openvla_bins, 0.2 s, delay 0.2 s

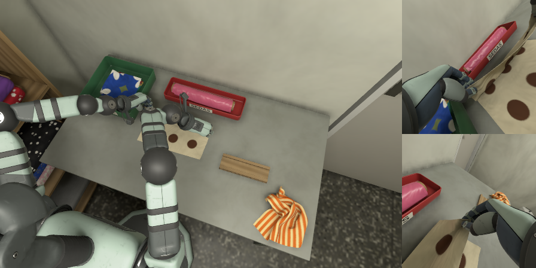R 19 -23 951, 15 12 98, 92 36 -18, 0, tips 12 37 103, 17 46 105, 3 45 104, -11 42 102. L -219 -103 990, 26 39 88, -55 81 -20, 0, tips 13 -35 103, 18 -47 105, 3 -48 104, -10 -43 102. Base. Camera 957, -1 -41 -91

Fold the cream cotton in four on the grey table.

128 128 128 126 129 127 0 128 128 128 128 128 128 128 128 128 128 128 128 128 128 128 128 128 128 0 128 128 128 128 128 128 128 128 128 128 128 128 128 128 128
